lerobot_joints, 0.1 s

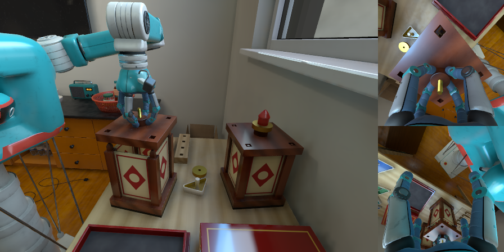R joints 109 40 -54 124 122 -98 18, 245 -66 343, 0 0 -100, -9 100 0, 126, tips 0 -73 123, 72 0 123, 0 72 123, -72 0 123. L joints 94 56 -71 107 -77 92 -11, 432 170 244, 0 1 -100, 12 -99 -1, 29, tips 0 20 122, 22 0 122, 0 -23 122, -21 0 122. Torso joints 379. Base. Camera 685 -179 427, -30 85 -43, 94 34 2
{"right_j1.pos": 108.8, "right_j2.pos": 40.0, "right_j3.pos": -54.1, "right_j4.pos": 123.7, "right_j5.pos": 121.6, "right_j6.pos": -97.8, "right_j7.pos": 17.7, "right_grip.pos": 100, "right_thumb_x.pos": 0.0, "right_thumb_y.pos": -72.6, "right_thumb_z.pos": 123.2, "right_index_x.pos": 72.4, "right_index_y.pos": 0.0, "right_index_z.pos": 123.3, "right_middle_x.pos": 0.0, "right_middle_y.pos": 72.4, "right_middle_z.pos": 123.3, "right_ring_x.pos": -72.4, "right_ring_y.pos": 0.0, "right_ring_z.pos": 123.3, "left_j1.pos": 94.3, "left_j2.pos": 55.8, "left_j3.pos": -71.3, "left_j4.pos": 107.3, "left_j5.pos": -77.1, "left_j6.pos": 92.5, "left_j7.pos": -10.9, "left_grip.pos": 23, "left_thumb_x.pos": 0.0, "left_thumb_y.pos": 19.9, "left_thumb_z.pos": 122.3, "left_index_x.pos": 21.6, "left_index_y.pos": 0.0, "left_index_z.pos": 122.2, "left_middle_x.pos": 0.0, "left_middle_y.pos": -22.9, "left_middle_z.pos": 122.3, "left_ring_x.pos": -20.9, "left_ring_y.pos": 0.0, "left_ring_z.pos": 121.9, "t1.pos": 378.5, "forward.pos": 0.0, "left.pos": 0.0, "turn_left.pos": 0.0}

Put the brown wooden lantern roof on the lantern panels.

{"right_j1.pos": 108.8, "right_j2.pos": 40.0, "right_j3.pos": -54.2, "right_j4.pos": 123.8, "right_j5.pos": 121.6, "right_j6.pos": -97.8, "right_j7.pos": 17.8, "right_grip.pos": 100, "right_thumb_x.pos": 0.0, "right_thumb_y.pos": -72.5, "right_thumb_z.pos": 123.2, "right_index_x.pos": 72.3, "right_index_y.pos": 0.0, "right_index_z.pos": 123.3, "right_middle_x.pos": 0.0, "right_middle_y.pos": 72.3, "right_middle_z.pos": 123.3, "right_ring_x.pos": -72.3, "right_ring_y.pos": 0.0, "right_ring_z.pos": 123.3, "left_j1.pos": 94.3, "left_j2.pos": 55.9, "left_j3.pos": -71.7, "left_j4.pos": 107.3, "left_j5.pos": -77.1, "left_j6.pos": 92.0, "left_j7.pos": -11.1, "left_grip.pos": 12, "left_thumb_x.pos": 0.0, "left_thumb_y.pos": -1.9, "left_thumb_z.pos": 110.1, "left_index_x.pos": -9.4, "left_index_y.pos": -2.0, "left_index_z.pos": 103.2, "left_middle_x.pos": 1.0, "left_middle_y.pos": 9.1, "left_middle_z.pos": 103.3, "left_ring_x.pos": 8.1, "left_ring_y.pos": -2.0, "left_ring_z.pos": 103.9, "t1.pos": 378.9, "forward.pos": 0.0, "left.pos": 0.0, "turn_left.pos": 0.0}
